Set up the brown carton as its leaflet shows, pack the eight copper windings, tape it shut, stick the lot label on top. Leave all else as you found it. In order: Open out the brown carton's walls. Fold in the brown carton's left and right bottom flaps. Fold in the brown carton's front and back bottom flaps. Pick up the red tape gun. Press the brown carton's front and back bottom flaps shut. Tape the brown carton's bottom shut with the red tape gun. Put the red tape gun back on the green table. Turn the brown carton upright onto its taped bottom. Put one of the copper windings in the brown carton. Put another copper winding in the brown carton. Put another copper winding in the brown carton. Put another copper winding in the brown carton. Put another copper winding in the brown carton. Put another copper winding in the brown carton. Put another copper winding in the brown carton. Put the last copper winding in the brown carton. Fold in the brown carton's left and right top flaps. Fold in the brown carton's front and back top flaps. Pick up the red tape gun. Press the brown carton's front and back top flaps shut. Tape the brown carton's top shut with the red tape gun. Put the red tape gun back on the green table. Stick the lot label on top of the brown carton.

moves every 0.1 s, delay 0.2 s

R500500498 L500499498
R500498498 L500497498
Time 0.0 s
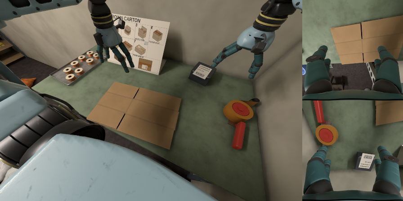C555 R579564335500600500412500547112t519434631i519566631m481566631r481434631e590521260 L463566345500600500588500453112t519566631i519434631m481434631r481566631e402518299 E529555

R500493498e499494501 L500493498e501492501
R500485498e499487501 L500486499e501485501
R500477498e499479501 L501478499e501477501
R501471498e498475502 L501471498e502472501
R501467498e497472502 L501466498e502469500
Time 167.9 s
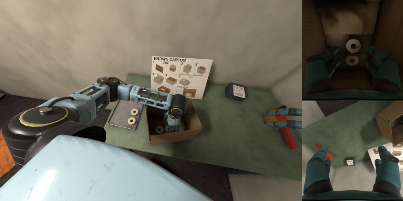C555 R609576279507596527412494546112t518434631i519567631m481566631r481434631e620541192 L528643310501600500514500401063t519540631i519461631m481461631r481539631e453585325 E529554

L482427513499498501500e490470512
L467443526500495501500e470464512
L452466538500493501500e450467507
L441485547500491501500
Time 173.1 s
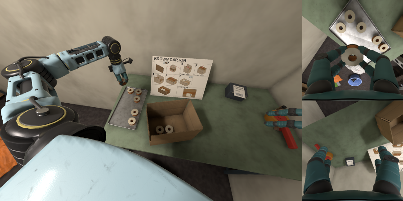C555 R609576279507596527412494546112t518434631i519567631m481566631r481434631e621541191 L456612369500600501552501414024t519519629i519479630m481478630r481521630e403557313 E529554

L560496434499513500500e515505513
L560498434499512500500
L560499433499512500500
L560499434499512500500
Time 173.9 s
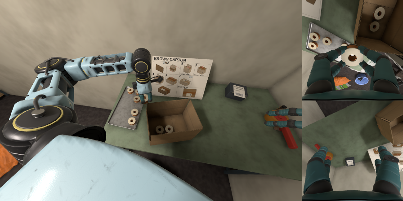C555 R609576279507596527412494546112t518434631i519567631m481566631r481434631e620541192 L493610330499600501528501404024t519519629i519479630m481478630r481521630e416563323 E529554

L545533449499509500500e554525508
L529556465499507499500e534529498
L514572481e514530492
L503582493e501530488
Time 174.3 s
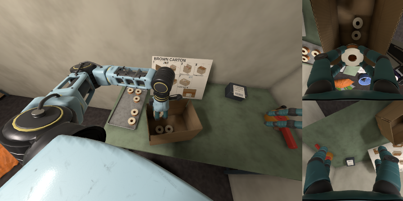C555 R609576279507596527412494547112t518434631i519567631m481566631r481434631e620541192 L511616311499600500516500401024t519519629i519479630m481479630r481521630e435570329 E529554

L498584498500500499500e498529486
L497576499t499476489e500526487
L498563499
L498540498
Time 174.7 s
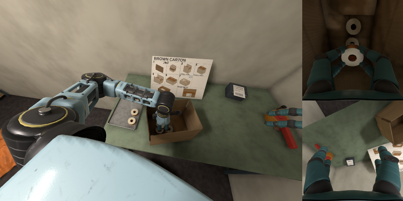C555 R609576279507596527412494546112t518434631i519567631m481566631r481434631e620541192 L514646308499600499514500401024t519519629i519479630m481479630r481521630e440582325 E529554

L498520499
hold
hold
hold
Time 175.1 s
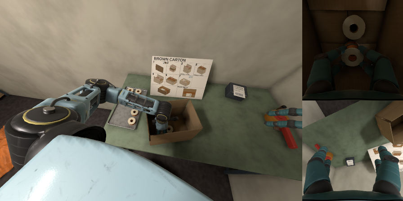C555 R609576279507596527412494546112t518434631i519567631m481566631r481434631e620541192 L513656308500600500514500401024t519519629i519480630m481479630r481521630e440586323 E529554

hold
Lt499488496i500522491m500522491r500478491
L498501500t500499500i500499500m500499500r500499500
L498500500t500502500i500498500m500498500r500502500
Lt500504500i500496500m500496500r500504500
L498499500t500511500i500490500m500490500r500510500
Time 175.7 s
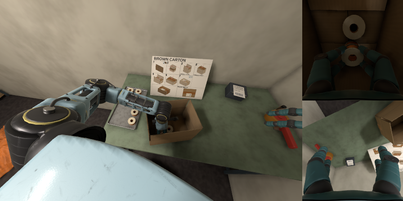C555 R609576280507596527412494546112t518434631i519567631m481566631r481434631e620541192 L513656309500600500514500401025t519520630i519479630m481478630r481522630e440586323 E529554

L499494499t499519501i500482500m500483500r500518500
L499470499i500485500m500486500r500515500
L499444499t499509500i500491500m500492500r500509500
L499424500t500502500e499473513
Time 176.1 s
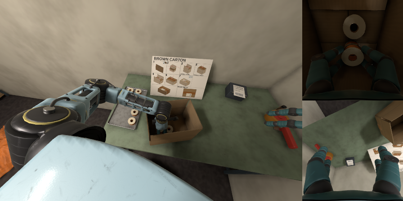C555 R609576280507596527412494546112t518434631i519567631m481566631r481434631e620541192 L513656308500600500514500401045t520530630i519470631m481469631r481530631e440585323 E529554

L498416500t500499500e502469514
L496415504e502467514
L491420512500502501500
L478440531500503501500
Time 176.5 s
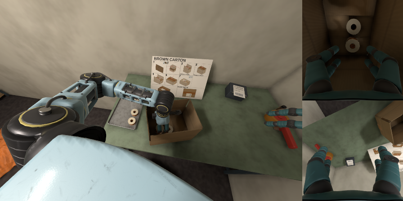C555 R609576279507596527412494546112t518434631i519567631m481566631r481434631e620541192 L513631309501600500514500401062t519539631i519461631m481461631r481539631e439576328 E529554

L465462549500505501500
L456482563499506501500
L451493569499506501500
L450498571500506501500
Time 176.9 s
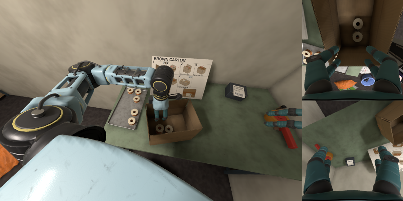C555 R609576279507596527412493546112t518434631i519567631m481566631r481434631e620541192 L506612319500600500511500401062t519539631i519461631m481461631r481539631e428567328 E529554

L450499572501506500500
L451499571501506500500
L451499572501506500500
L451500571501506501500
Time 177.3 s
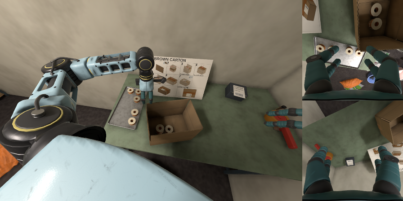C555 R609576279507596527412494546112t518434631i519567631m481566631r481434631e620541192 L492611340500600499504499400062t519539631i519461631m481461631r481539631e418563324 E529554

L451500572501507501500e498493500
L451500571501507501500
L452501571502506500500
L454510567502506500500
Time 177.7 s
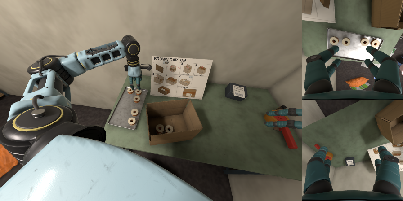C555 R609576279507596527412494546112t518434631i519567631m481566631r481434631e620541192 L476611364500600498497499400062t519539631i519461631m481461631r481539631e413561321 E529554

L458523560502506500500
L470546542502505501500
L483566523502504501500
L493580508
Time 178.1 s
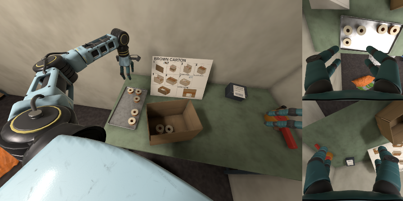C555 R609576279507596527412494546112t518434631i519567631m481566631r481434631e620541191 L458616389501600498489498401062t519539631i519461631m481461631r481539631e419562325 E529554

L498583502502502501500
L500579499e524527502
L500570498
L500548498
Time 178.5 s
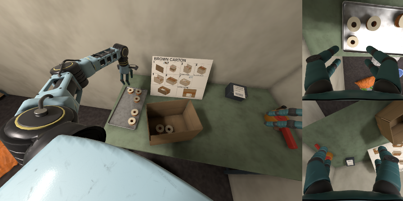C555 R609576279507596527412494546112t518434631i519567631m481566631r481434631e620541191 L456638393501600499486499401062t519539631i519461631m481461631r481539631e423569325 E529554

hold
L501508498
hold
hold
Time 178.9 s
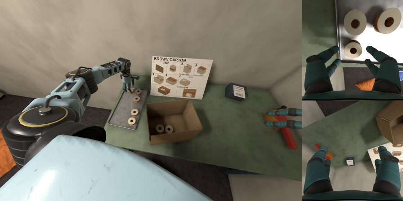C555 R609576279507596527412494546112t518434631i519567631m481566631r481434631e620541191 L455656393500600499485499401062t519539631i519461631m481461631r481539631e430575325 E529554

hold
L500507499t500495500i500506500m500505500r500495500
L500515499
L500521499t500495500m500505500r500495500
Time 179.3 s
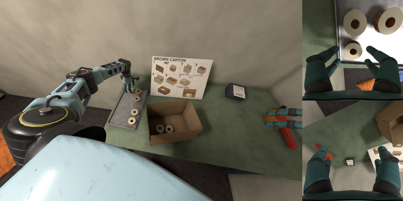C555 R609576279507596527412494546112t518434631i519567631m481566631r481434631e620541191 L456657393500600500485500401062t519539631i519461631m481461631r481539631e430576325 E529554

L501521499t500495500i500505500m500505500r500495500
L500514498t500495500i500505500m500505500r500495500
Lt500495500m500505500r500495500
Lt500495500i500505500m500505500r500495500
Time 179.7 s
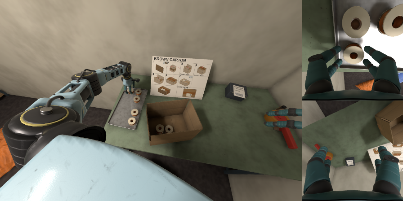C555 R609576279507596527412494546112t518434631i519567631m481566631r481434631e620541191 L456663393500600500485500401049t519532631i519467631m481467631r481534631e435579325 E529554

Lt500495500i500504500m500505500r500495500
Lt500495500i500504500m500505500r500495500
Lt500495500i500504500m500505500r500495500
Lt499500500i500504500m500505500r500495500
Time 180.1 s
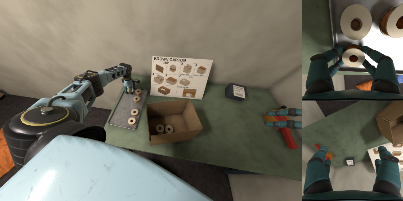C555 R609576279507596527412494546112t518434631i519567631m481566631r481434631e620541191 L456664393500600500485500401038t519526631i519472631m481472631r481528631e435579325 E529554

Lt500501500i500504500m500505500r500496500
Li500504500m500499500r500501500
L500495499i500504500m500499500r500501500
L500473499t500495499i500507498m500508498r500492498
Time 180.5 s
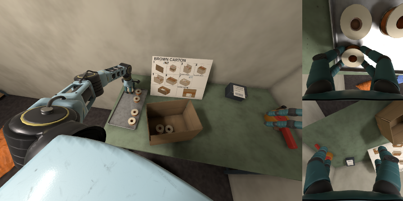C555 R609576279507596527412494546112t518434631i519567631m481566631r481434631e620541191 L456664393500600500485500401033t518525631i519476631m481476631r481525631e435579325 E529554

L500446499t500484495i500522492m500525491r500475492
L499425499t500477491i500532485m500535484r500464484
L499416498t500477490i500535482m500536481r500463481
L499414498499499500500t499476489i500537478m500538478r500461478e479467501
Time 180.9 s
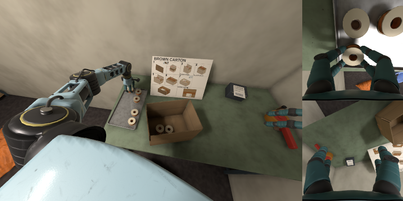C555 R609576279507596527412494546112t518434631i519567631m481566631r481434631e620541191 L456654393500600500485500401027t519522630i519479630m481479631r481523631e427573325 E529554

L501415497499498500500t499476489i500539477m500539476r500459476
L507419490499497500500
L516427481499496500500i500538477
L529448464499496500500
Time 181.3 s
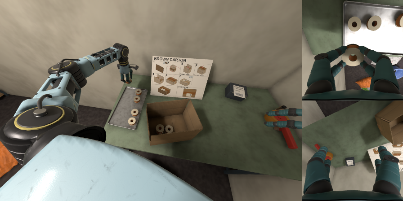C555 R609576279507596527412494546112t518434631i519567631m481566631r481434631e621541191 L456630393500600501486501401024t519520629i519480630m481480630r481522630e421565325 E529554

L541470450499495500500
L550487439499495500500
L553495436499494500500e499501499
L555498434499494500500
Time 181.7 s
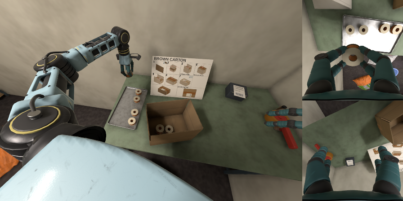C555 R609575279507596527412494546112t518434631i519567631m481566631r481434631e620541191 L466610381500600501491501400024t519520629i519480630m481480630r481522630e416560323 E529554

L555499434499494499500
L555500434499494499500
L554499434499494499500
L554499434499494500500
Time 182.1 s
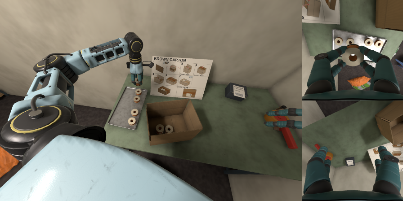C555 R609576279507596527412494546112t518434631i519567631m481566631r481434631e620541191 L484610361499600501498501400024t519520629i519480630m481480630r481522630e418562324 E529554

L555499434499495500500e539511514
L555499435499495499500e546509514
L555499435499495499500
L554500435499494499500
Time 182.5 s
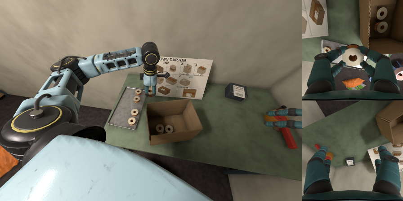C555 R609576279507596527412494546112t518434631i519567631m481566631r481434631e620541192 L500610342499600501504501400024t519520629i519480630m481480630r481522630e426565327 E529554

L552504437499494499500
L544522446499495499500
L533543458
L519563475499498499500
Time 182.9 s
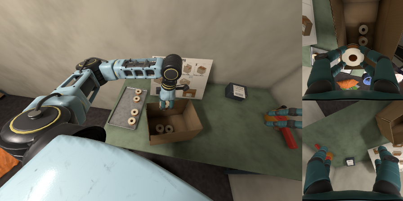C555 R609576279507596527412494546112t518434631i519567631m481566631r481434631e620541192 L519610321500600501511501401024t519520629i519480630m481480630r481522630e444568331 E529554

L508575487500499499500e505528489
L500581495
L497581499
L497572499
